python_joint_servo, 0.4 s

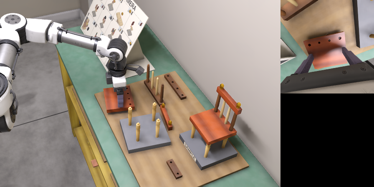R joints -74 97 98 111 -94 -80 -21, 679 153 55, 0 0 -100, -25 -97 0, 94. Torso joints 614. Base. Camera 323 -761 1020, 32 64 -70, 90 -43 2
arm.servo_j([-1.294, 1.694, 1.702, 1.939, -1.640, -1.404, -0.375])
arm.gripper.move(0.094)
torso.move(0.614)
base.move(0.000, 0.000, 0.000)

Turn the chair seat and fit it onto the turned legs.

arm.servo_j([-1.307, 1.675, 1.705, 1.956, -1.620, -1.415, 0.097])
